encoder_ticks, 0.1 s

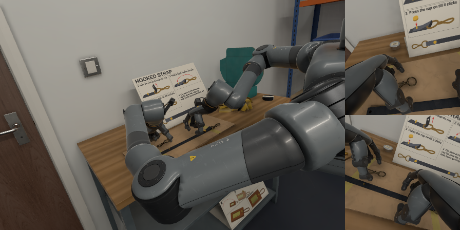R joints 74 58 -87 132 38 -81 131, 512 -37 49, 9 28 -96, 89 -45 -5, 19, tips 17 22 108, 26 71 109, 6 43 75, -13 41 66. L joints 53 50 -47 88 -112 58 -135, 614 48 43, -14 -39 -91, -99 9 11, 44, tips 17 -6 119, 27 -87 121, 6 -44 75, -13 -40 67. Torso joints 587. Base. Camera 104 580 456, 59 -71 -39, -80 -58 -14
2888,2707,1057,3548,2475,1125,3542,19,17,22,108,26,71,109,6,43,75,-13,41,66,2647,2619,1511,3046,773,2706,517,44,17,-6,119,27,-87,121,6,-44,75,-13,-40,67,587,0,0,2048

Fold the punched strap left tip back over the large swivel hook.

2888,2707,1057,3548,2475,1125,3542,19,17,22,107,26,71,109,6,43,74,-13,41,66,2648,2617,1510,3044,773,2708,517,42,17,-7,118,27,-85,119,6,-44,74,-13,-41,66,587,0,0,2048
